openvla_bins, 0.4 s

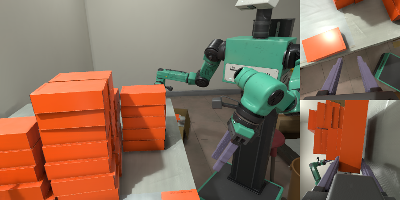R 26 -6 1246, -21 54 -81, 3 83 55, 51. L 187 169 572, -36 84 42, 20 -37 91, 40. Camera 522, -4 -93 -37

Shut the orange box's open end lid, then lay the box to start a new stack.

128 144 136 128 128 128 153 128 128 128 128 128 128 127
